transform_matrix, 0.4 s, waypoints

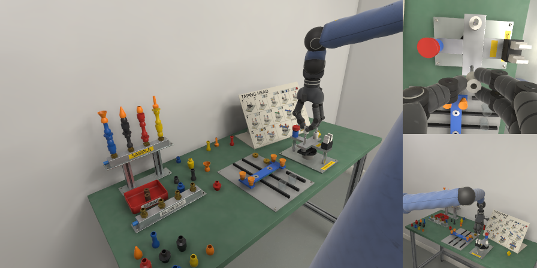R 749 -493 1038, 0 0 -100, -97 -23 0, 9, tips 0 -15 176, 15 15 178, -15 18 178. Base. Camera 40 272 1495, 84 -32 -44, -39 -92 -7
matrix: 0.229 -0.973 0.000 0.749 -0.973 -0.229 0.001 -0.493 -0.001 0.000 -1.000 1.038; gripper: 0.009; thumb: 0.000 -0.015 0.176; index: 0.015 0.015 0.178; middle: -0.015 0.018 0.178
base: 0.000 0.000 0.000

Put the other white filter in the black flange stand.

matrix: 0.229 -0.973 0.000 0.749 -0.973 -0.229 0.001 -0.493 -0.001 0.000 -1.000 1.031; gripper: 0.000; thumb: 0.000 -0.007 0.173; index: 0.015 0.010 0.177; middle: -0.015 0.012 0.176
